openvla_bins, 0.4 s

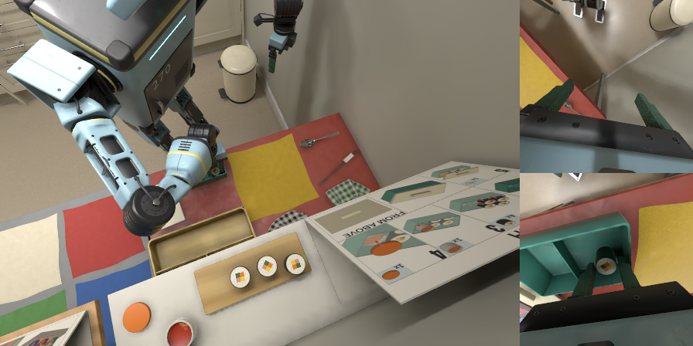R -171 -9 977, 5 54 84, 93 -33 16, 40. L 69 -420 925, -4 34 94, 45 -83 32, 110. Base. Camera 964, 4 -33 -94

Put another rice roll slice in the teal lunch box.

128 127 124 128 128 128 115 128 128 128 128 128 128 255 128 128 128
